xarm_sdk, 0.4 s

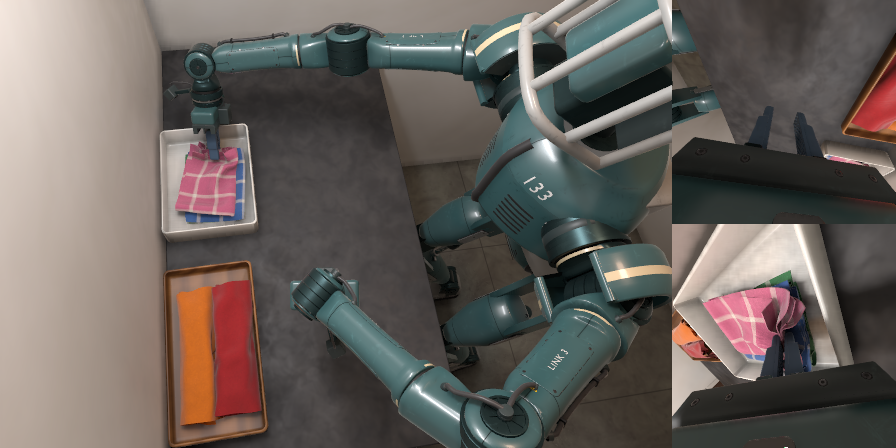R 624 -291 43, 3 49 -87, -21 -85 -49, 4. L 425 105 143, -17 -26 -95, 98 -16 -13, 30. Camera 511 372 1063, -12 -40 -91, -99 15 6
right.set_servo_cartesian([624.0, -291.2, 42.8, -150.7, 4.5, -11.3])
right.set_gripper_position(34)
left.set_servo_cartesian([424.8, 105.2, 143.4, -172.3, 16.1, 82.9])
left.set_gripper_position(232)

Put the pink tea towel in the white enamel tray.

right.set_servo_cartesian([623.2, -291.0, 45.8, -152.9, -0.3, -2.4])
right.set_gripper_position(0)
left.set_servo_cartesian([424.8, 105.0, 143.5, -172.3, 16.1, 82.9])
